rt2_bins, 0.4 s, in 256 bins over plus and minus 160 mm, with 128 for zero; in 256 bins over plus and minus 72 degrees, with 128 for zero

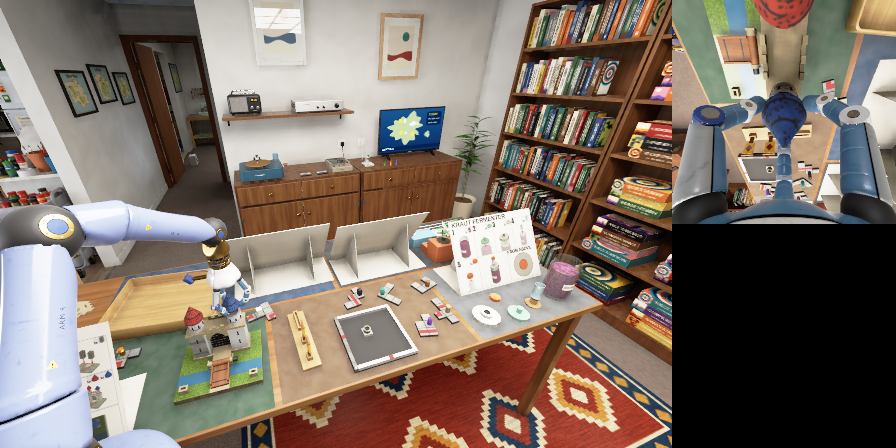R 495 -167 195, -1 0 -100, 85 -52 -1, 47, tips 0 -32 146, 28 16 146, -26 15 146. Base. Camera -207 -302 801, 85 -24 -47, -29 -96 -2

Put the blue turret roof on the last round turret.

0 127 126 124 129 128 128 198 128 128 128 128 128 128 128 128 128 128 128 128
